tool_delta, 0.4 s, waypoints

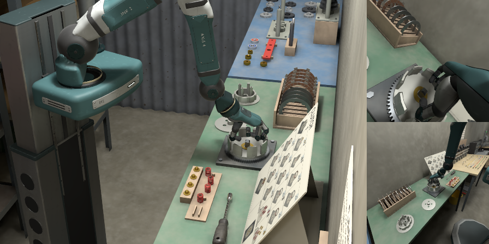R 187 992 1577, 2 100 6, 100 -2 -5, 29, tips 16 16 107, 16 76 108, 7 44 65. Base. Camera 1041, -1 50 86, 100 2 0

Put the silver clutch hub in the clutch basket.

R503498462500500500501t500500499i500500500m500499506 B500500500
